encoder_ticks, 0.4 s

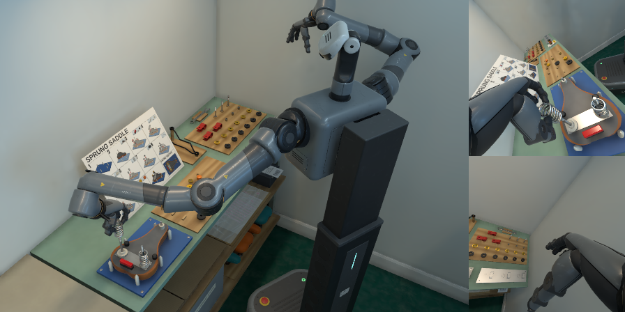R joints 61 87 -32 123 80 -85 53, 551 -253 501, 0 0 -100, 100 0 0, 96, tips 17 -13 122, 29 106 123, 6 107 125, -18 107 121. L joints -20 66 38 61 99 -99 -96, 252 704 185, 0 0 -100, -61 80 0, 14, tips 16 -25 108, 26 -66 109, 6 -45 63, -14 -43 56. Torso joints 759. Base. Camera -789 953 1287, 65 -44 -62, -54 -84 3
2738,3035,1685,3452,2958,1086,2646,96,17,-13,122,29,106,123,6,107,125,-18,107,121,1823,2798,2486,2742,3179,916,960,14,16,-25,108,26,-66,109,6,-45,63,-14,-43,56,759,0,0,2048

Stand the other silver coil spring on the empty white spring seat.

2737,3035,1685,3451,2958,1086,2646,96,17,-13,122,29,106,124,6,107,125,-18,107,121,1859,2778,2444,2698,3154,940,920,0,18,-31,105,25,-57,106,6,-45,63,-13,-42,56,759,0,0,2048
